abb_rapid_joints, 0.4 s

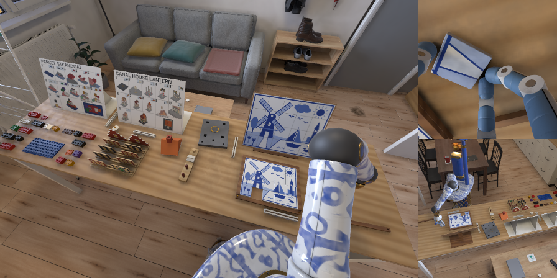R joints -34 60 -45 101 59 45 66, 530 11 15, 0 0 -100, -30 -95 0, 38, tips 0 -68 147, 7 2 146, -6 2 146. Torso joints 533. Base. Head 45 54. Camera -8 203 788, 42 42 -81, 71 -71 0
MoveAbsJ [-34.3,60.1,-45.0,101.4,58.8,45.5,66.0], vmax, fine, tool0;
g_MoveTo 38.1;
Set_thumb [0.0,-67.8,147.0];
Set_index [6.6,2.4,146.0];
Set_middle [-6.1,1.9,145.9];
Set_torso [533.1];
Set_base [0.0,0.0,0.0];
Set_head [45.0,53.6];

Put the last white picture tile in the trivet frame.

g_MoveTo 18.5;
Set_thumb [0.0,-56.0,148.7];
Set_index [2.7,1.7,144.2];
Set_middle [-2.2,1.2,144.0];
Set_base [-0.1,-0.1,0.0];
